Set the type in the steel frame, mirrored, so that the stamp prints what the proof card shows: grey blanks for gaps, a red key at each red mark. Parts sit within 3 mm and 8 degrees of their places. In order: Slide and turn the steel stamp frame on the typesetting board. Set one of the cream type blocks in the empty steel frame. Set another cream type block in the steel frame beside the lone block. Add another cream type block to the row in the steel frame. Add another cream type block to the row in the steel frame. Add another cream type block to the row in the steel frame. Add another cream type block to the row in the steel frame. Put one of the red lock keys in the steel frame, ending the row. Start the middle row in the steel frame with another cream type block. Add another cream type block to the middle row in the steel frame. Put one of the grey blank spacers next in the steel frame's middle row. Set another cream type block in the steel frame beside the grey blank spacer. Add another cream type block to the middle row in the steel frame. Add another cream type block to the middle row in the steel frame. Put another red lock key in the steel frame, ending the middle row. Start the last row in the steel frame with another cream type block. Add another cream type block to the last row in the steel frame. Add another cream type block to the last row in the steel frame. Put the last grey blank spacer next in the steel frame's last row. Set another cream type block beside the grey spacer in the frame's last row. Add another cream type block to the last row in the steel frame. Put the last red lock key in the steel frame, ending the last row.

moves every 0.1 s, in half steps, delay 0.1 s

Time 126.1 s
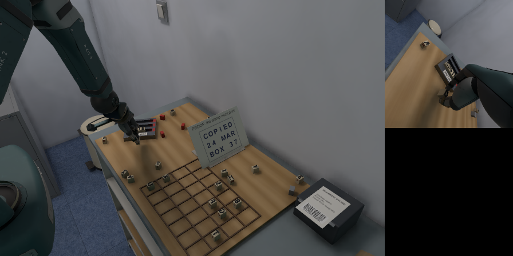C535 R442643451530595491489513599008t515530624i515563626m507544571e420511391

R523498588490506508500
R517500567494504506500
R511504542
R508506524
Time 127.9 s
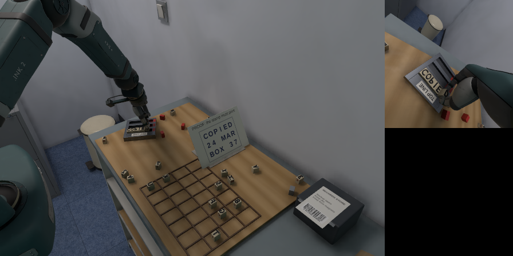C535 R446648470523595478492525597008t515530624i515563625m507544571e422523400

R498502499508502498500
R496504495517502496500
R496506491525502494500
R496508491525502494500
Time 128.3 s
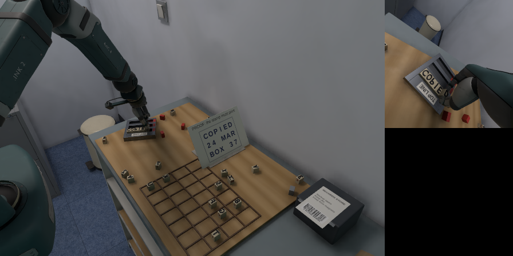C535 R445648470525596485493517598008t515530624i515563625m507544571e421522399

R497506493517502496500
R499504497t499502499
hold
hold
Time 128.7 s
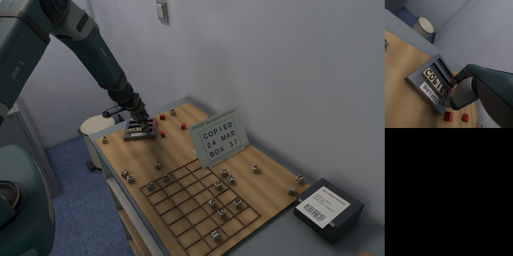C535 R445649469527596494494508600008t515530624i515562625m507544571e421521399

Rt500501500i500499500
Rt501500500i500501500
Rt501498500i500502500
Rt501497500i500504500
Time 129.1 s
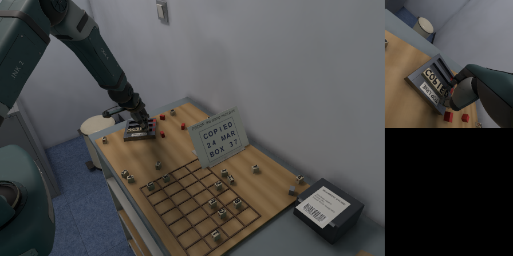C535 R445649469527596494494508600009t515529624i515563625m507544571e421521399

Rt500497500i500503500
hold
Ri500503500
Ri500503501
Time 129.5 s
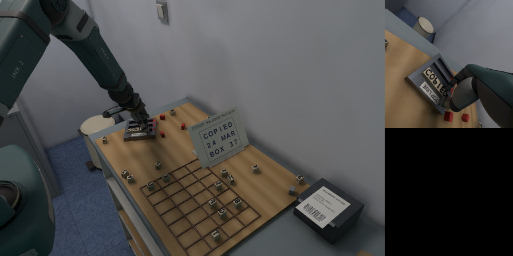C535 R445649469527596494494508600013t515526624i516564625m507544571e421521399

hold
Ri499503501
hold
R504492500t500499500i499505500
R508474503500502500500
R534464510501510503500i500502500m500500501
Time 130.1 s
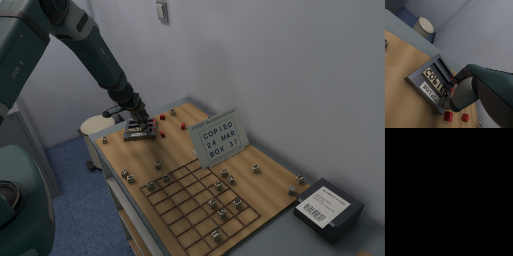C535 R445648469527596494495508600015t515526624i515568625m507544571e421520398

R575468519499520506500t500499500m500500502
R608482523499528509500
R625494522499532509500m500500502
R617502517500530507500
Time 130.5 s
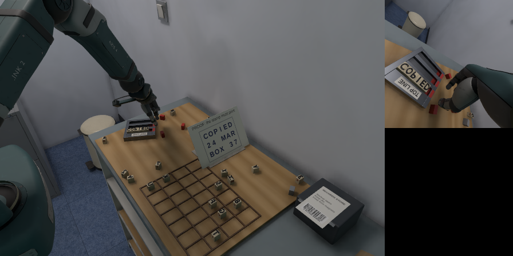C535 R465643473520597489512509599016t515525624i515569625m507544573e430523397

R598508509501524506500
R570512506501516503500
R543514503502508501500
R521514501
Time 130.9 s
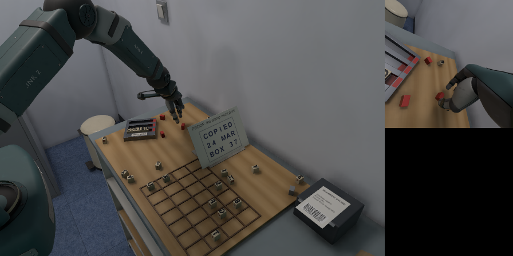C535 R479645475515598487524509597017t515525624i515569625m507544574e437530397

R509508501
R503504499500500500500
hold
hold
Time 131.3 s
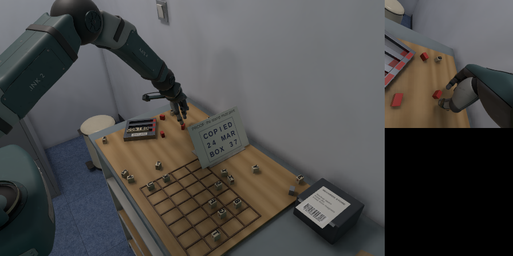C535 R481647475515598487525509596017t515525624i515569625m507544574e437531398

hold
R500510500
R501522498500502500500
R501528498
R500524500
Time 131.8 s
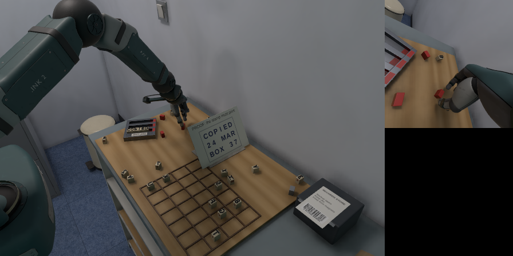C535 R481651475515598487526509596017t515525624i515569625m507544574e438533399

R498514499500500500500
hold
hold
hold
Rt500504500i500496500
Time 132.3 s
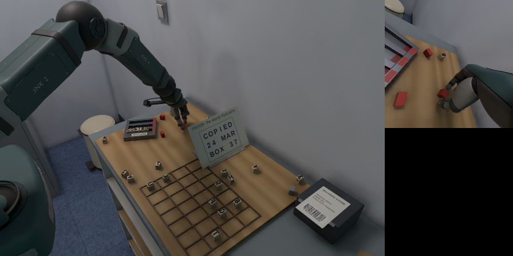C535 R481652475515598487526509596016t515525624i515569625m507544574e438535399

hold
Rt500504500i500496500
Rt500504500i500496500
Rt500504500i500496500
Ri500496500
Rt500499500i500499500
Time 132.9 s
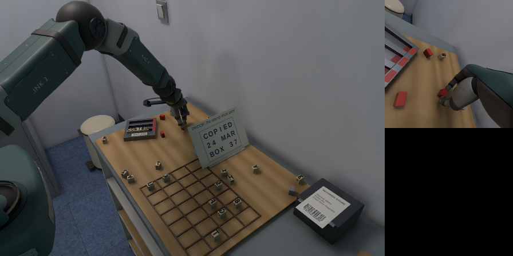C535 R481652475515598487526509596008t515531624i515563626m507544574e438535399

Rt500500499i500499499m500500499
hold
Rt500503500i500498500m500500498
hold
hold
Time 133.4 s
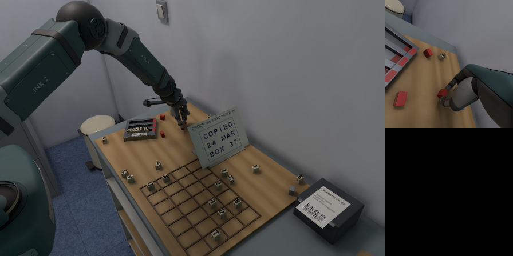C535 R481652475515598487526509596008t515530624i515563625m507544572e438535399

hold
R500502500500490493500
R501502498498476485500i500497499
R501502498496460472500
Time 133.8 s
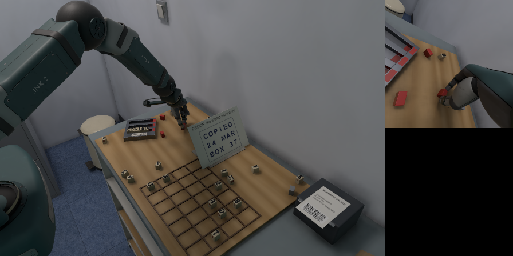C535 R481652475519597487521508597008t515530625i515563626m507544572e438534399

R499504497497452463500
R499504497498454461500
R499504497500464467500
R499502497500476477500
